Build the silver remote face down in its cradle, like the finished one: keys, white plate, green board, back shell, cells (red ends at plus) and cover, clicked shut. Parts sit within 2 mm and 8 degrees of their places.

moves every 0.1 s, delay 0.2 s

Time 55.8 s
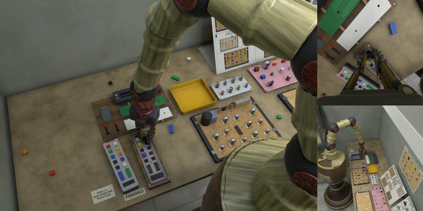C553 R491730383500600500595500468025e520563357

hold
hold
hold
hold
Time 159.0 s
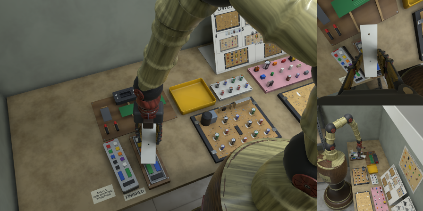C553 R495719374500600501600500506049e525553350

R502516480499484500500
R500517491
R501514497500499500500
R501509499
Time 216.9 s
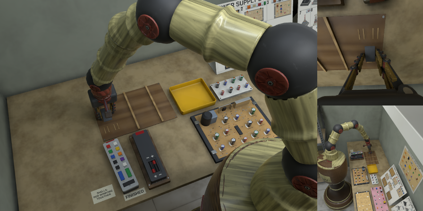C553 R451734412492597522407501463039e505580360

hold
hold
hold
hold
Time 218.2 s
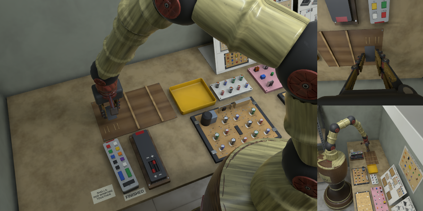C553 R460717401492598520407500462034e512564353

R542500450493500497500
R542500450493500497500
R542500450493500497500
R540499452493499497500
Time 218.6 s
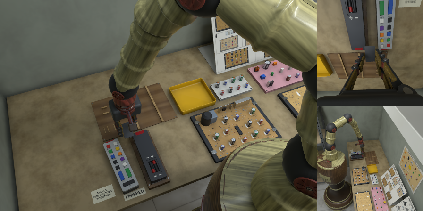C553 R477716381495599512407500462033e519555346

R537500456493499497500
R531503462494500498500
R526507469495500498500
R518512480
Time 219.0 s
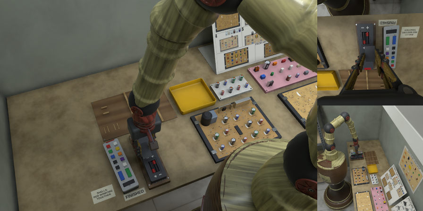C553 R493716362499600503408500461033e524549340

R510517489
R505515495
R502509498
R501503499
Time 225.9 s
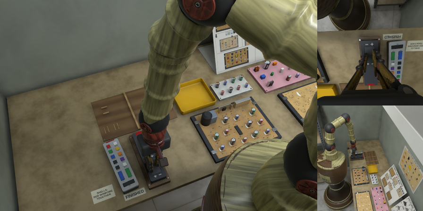C553 R499725353500600499407500462016e520554341

R508455495500500500540
R510458494499500500535
R511465494
R511473494
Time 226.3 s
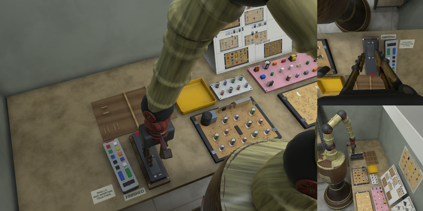C553 R501708352500600500407500462038e530542334

R509479495
R508485496
R505490497
R503495499
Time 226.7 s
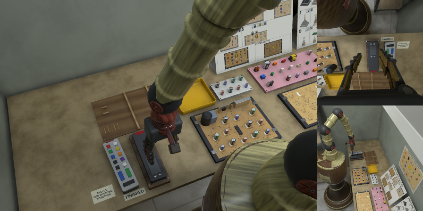C553 R505697350500600500407500462060e541533328

hold
hold
hold
hold
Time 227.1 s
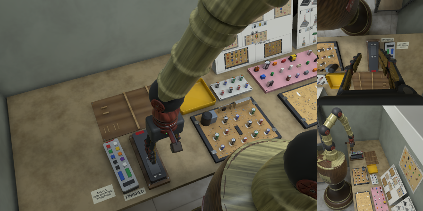C553 R506696349500600500407500462060e543531327

hold
hold
hold
hold
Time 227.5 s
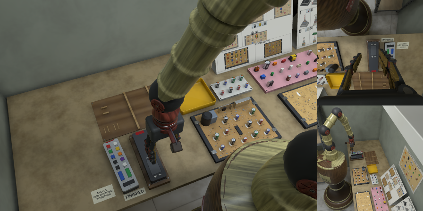C553 R506696349500600500407500462060e543531327

hold
hold
hold
hold
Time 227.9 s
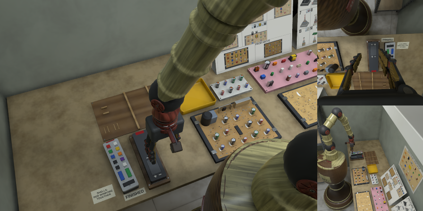C553 R506696349500600500407500462060e543531327

done
